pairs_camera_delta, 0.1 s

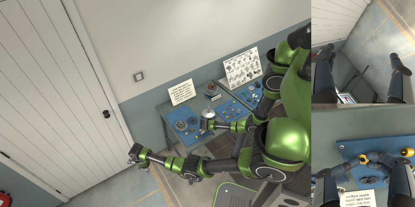R 412 236 1593, -5 49 87, -88 40 -27, 13, tips 0 -16 129, 12 14 130, -12 14 130. L -114 424 1259, -29 51 81, 86 52 -1, 126, tips 0 75 145, 12 -74 147, -12 -74 147. Base. Camera 2184, -15 -69 -71

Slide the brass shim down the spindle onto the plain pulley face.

R: position x=-2 y=-9 z=-7 rotation rx=-0.1 ry=+0.1 rz=+0.0 grip=-13 thumb thumb_x=+0 thumb_y=+3 thumb_z=-2 index index_x=+0 index_y=-1 index_z=+0 middle middle_x=+0 middle_y=-4 middle_z=-1 | L: position x=+0 y=+0 z=+0 rotation rx=+0.0 ry=-0.1 rz=+0.1 | base forward=+0 left=+0 turn_left=+0.0
